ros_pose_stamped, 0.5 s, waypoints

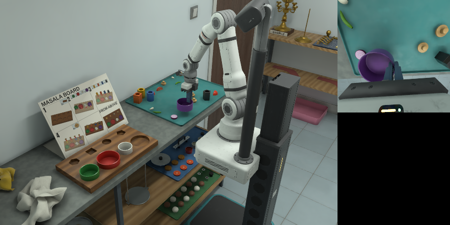R 412 -114 75, 0 0 -100, 3 -100 0, 4. Base. Camera -558 1335 1043, 52 -68 -52, -79 -61 1
pose: {position: {x: 0.4121, y: -0.1136, z: 0.0754}, orientation: {x: 1.000, y: 0.015, z: -0.001, w: 0.002}}
gripper: {position: 0.0040}
base: {forward: 0.0000, left: 0.0000, turn_left: 0.000}

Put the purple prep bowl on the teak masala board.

pose: {position: {x: 0.4102, y: 0.0926, z: 0.0976}, orientation: {x: 1.000, y: 0.016, z: -0.001, w: -0.001}}
gripper: {position: 0.0000}
